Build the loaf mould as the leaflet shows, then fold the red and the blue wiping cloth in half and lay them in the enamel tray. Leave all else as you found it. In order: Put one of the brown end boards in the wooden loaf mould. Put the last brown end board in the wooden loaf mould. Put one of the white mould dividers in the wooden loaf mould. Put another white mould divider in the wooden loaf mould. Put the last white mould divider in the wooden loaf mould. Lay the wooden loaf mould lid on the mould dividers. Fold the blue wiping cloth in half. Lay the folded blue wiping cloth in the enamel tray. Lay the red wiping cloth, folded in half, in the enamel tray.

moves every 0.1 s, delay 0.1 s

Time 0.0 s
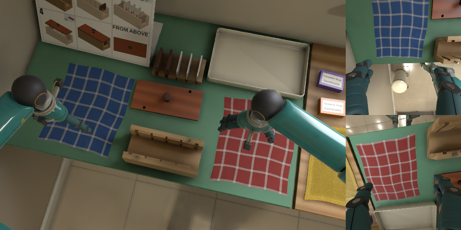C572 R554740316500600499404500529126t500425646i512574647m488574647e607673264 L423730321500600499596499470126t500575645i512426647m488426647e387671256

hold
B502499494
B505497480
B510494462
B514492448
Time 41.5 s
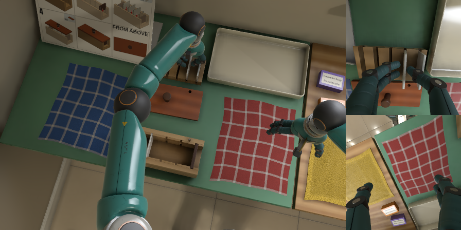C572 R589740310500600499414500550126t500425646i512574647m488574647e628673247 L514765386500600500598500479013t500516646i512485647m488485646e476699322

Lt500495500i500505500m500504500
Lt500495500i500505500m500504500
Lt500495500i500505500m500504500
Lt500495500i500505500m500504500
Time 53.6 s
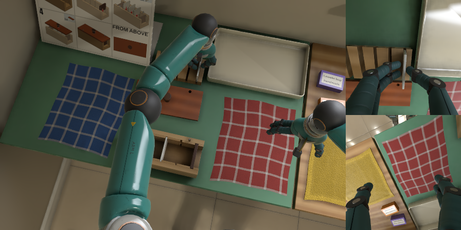C572 R589740310500600499414500550126t500425646i512574647m488574647e628673247 L523766384500600499598500479007t500513645i512488647m488489647e482699322

Lt500495500i500505500m500506500
Lt500501500i500506500m500501500
Lt500496498i500503499m500504498
Lt500489494i500507496m500508495
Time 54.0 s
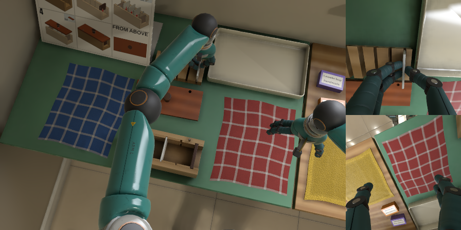C572 R589740310500600499414500550126t500425646i512574647m488574647e628673247 L523765384500600499598500479002t500511646i512492648m488492648e482699322

Lt500483491i500510494m500512494
Lt500483491i500511494m500512494
Lt500484493
hold
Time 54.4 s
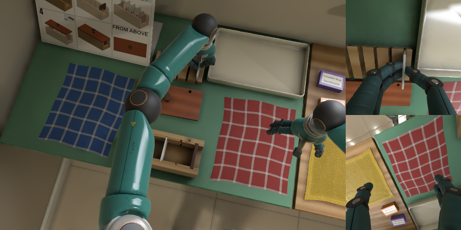C572 R589740310500600499414500550126t500425646i512574647m488574647e628673247 L523765384500600499598500479000t500509645i512493646m488493647e482699322

hold
L500487500
L500473500
L500461500
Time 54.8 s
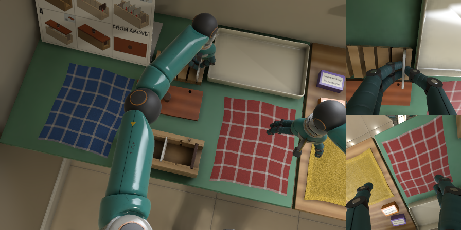C572 R589740310500600499414500550126t500425646i512574647m488574647e628673247 L523765384500600499598500478000t500509645i512492646m488493647e482698322

L500457497
L497455487
L493459474499500501500
L490474461
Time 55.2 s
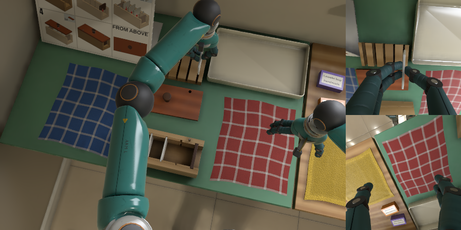C572 R589740310500600499414500550126t500425646i512574647m488574647e628673247 L523746382500600500598500478000t500509645i512492646m488493647e476690324

L488488451498500501500
L487497446497500501500
L487499446497500501500
L488500446
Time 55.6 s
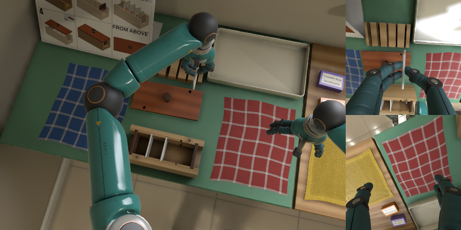C572 R589740310500600499414500550126t500425646i512574647m488574647e628673247 L518738362499600498598501478000t500509645i512492646m488493647e458689321

L488500446497500501500
L487500446
L487500446497500501500
L488501446497500501500
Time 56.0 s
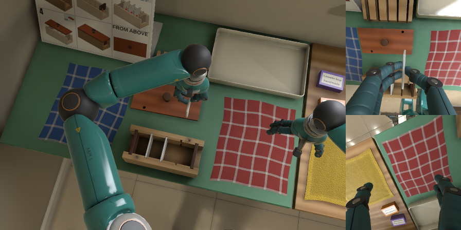C572 R589740310500600499414500550126t500425646i512574647m488574647e628673247 L513737339497600496598502478000t500509645i512492646m488493647e444688317

L488501447497500501500
L488503448
L489507452498500501500
L493515468498500501500
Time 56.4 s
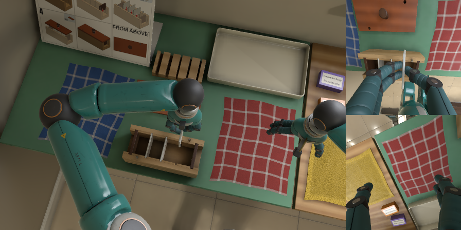C572 R589740310500600499414500550126t500425646i512574647m488574647e628673247 L507738316496600494598503478000t500509645i512492646m488493647e435685313

L498520485
L500514496
L500505499
hold
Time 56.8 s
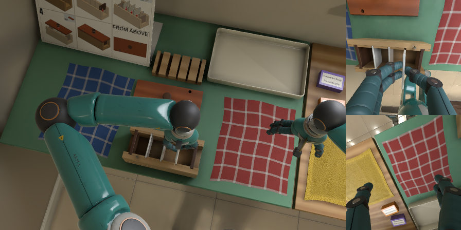C572 R589740310500600499414500550126t500425646i512574647m488574647e628673247 L505744307495600492597503478000t500509645i512492646m488493647e434687311

hold
hold
hold
hold
L500501500
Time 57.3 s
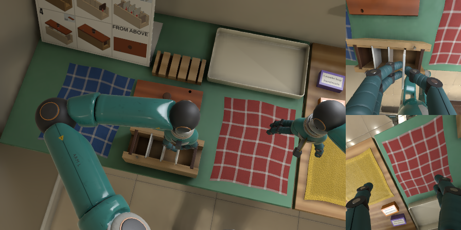C572 R589740310500600499414500550126t500425646i512574647m488574647e628673247 L505744307495600492597503478000t500509645i512492646m488493647e433688311

L501503500499501501500
L501505500
L501506501500501501500
L500506500
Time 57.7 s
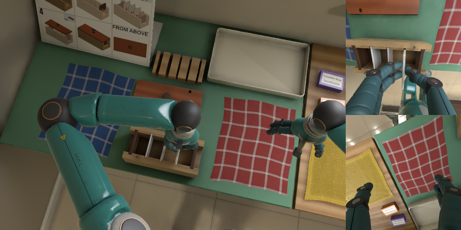C572 R589740310500600499414500550126t500425646i512574647m488574647e628673247 L506746307494599491597504477000t500509645i512492646m488493647e434689312

L500505501
L500503502
L501502501501500500500
L501503499503500499500
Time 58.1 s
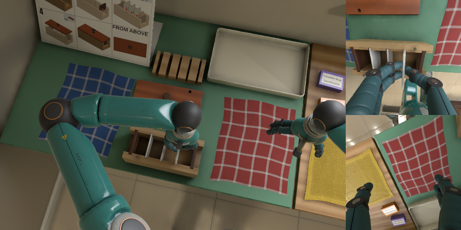C572 R589740310500600499414500550126t500425646i512574647m488574647e628673247 L505747307493599491597504477000t500509645i512492646m488493647e435690312

L500504498504500499500
L499504498504500499500
L499505498503500499500
L499506498503500499500
